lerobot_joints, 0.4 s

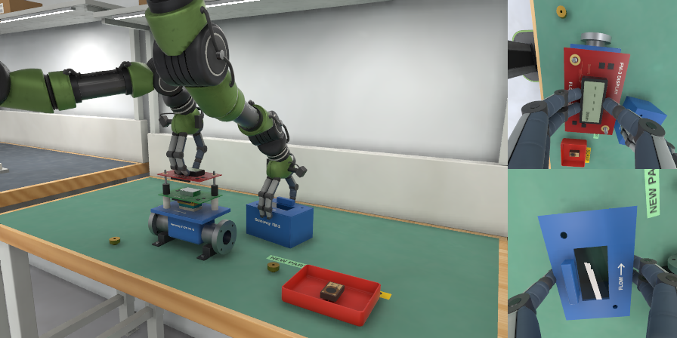R joints 0 25 45 -20 -33 -150, 655 -241 81, 0 0 -100, -96 29 0, 97, tips 0 -56 145, 12 58 147, -12 58 147. L joints -38 8 91 -22 -65 -146, 494 -59 206, 0 0 -100, 99 -12 0, 29, tips 0 23 145, 12 -23 146, -12 -23 146. Torso joints 837. Base. Camera -292 -606 404, 89 42 -21, 42 -91 0
{"right_j1.pos": 0.0, "right_j2.pos": 25.5, "right_j3.pos": 44.8, "right_j4.pos": -20.1, "right_j5.pos": -33.2, "right_j6.pos": -149.6, "right_grip.pos": 77, "right_thumb_x.pos": 0.0, "right_thumb_y.pos": -55.8, "right_thumb_z.pos": 145.4, "right_index_x.pos": 11.5, "right_index_y.pos": 57.7, "right_index_z.pos": 146.5, "right_middle_x.pos": -11.5, "right_middle_y.pos": 57.9, "right_middle_z.pos": 146.9, "left_j1.pos": -38.4, "left_j2.pos": 8.1, "left_j3.pos": 91.1, "left_j4.pos": -21.6, "left_j5.pos": -65.0, "left_j6.pos": -145.5, "left_grip.pos": 23, "left_thumb_x.pos": 0.0, "left_thumb_y.pos": 23.1, "left_thumb_z.pos": 144.9, "left_index_x.pos": 11.5, "left_index_y.pos": -22.7, "left_index_z.pos": 146.2, "left_middle_x.pos": -11.5, "left_middle_y.pos": -22.7, "left_middle_z.pos": 146.3, "t1.pos": 837.2, "forward.pos": 0.0, "left.pos": 0.0, "turn_left.pos": 0.0}

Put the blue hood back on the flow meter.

{"right_j1.pos": -0.1, "right_j2.pos": 25.4, "right_j3.pos": 45.0, "right_j4.pos": -20.1, "right_j5.pos": -33.2, "right_j6.pos": -149.6, "right_grip.pos": 65, "right_thumb_x.pos": 0.0, "right_thumb_y.pos": -38.6, "right_thumb_z.pos": 145.6, "right_index_x.pos": 11.5, "right_index_y.pos": 42.7, "right_index_z.pos": 147.6, "right_middle_x.pos": -11.5, "right_middle_y.pos": 45.0, "right_middle_z.pos": 148.0, "left_j1.pos": -38.4, "left_j2.pos": 8.2, "left_j3.pos": 90.1, "left_j4.pos": -21.8, "left_j5.pos": -64.1, "left_j6.pos": -145.2, "left_grip.pos": 11, "left_thumb_x.pos": 0.0, "left_thumb_y.pos": 9.8, "left_thumb_z.pos": 140.9, "left_index_x.pos": 11.5, "left_index_y.pos": -11.0, "left_index_z.pos": 142.4, "left_middle_x.pos": -11.5, "left_middle_y.pos": -11.0, "left_middle_z.pos": 143.1, "t1.pos": 837.3, "forward.pos": -0.2, "left.pos": 0.0, "turn_left.pos": 0.0}
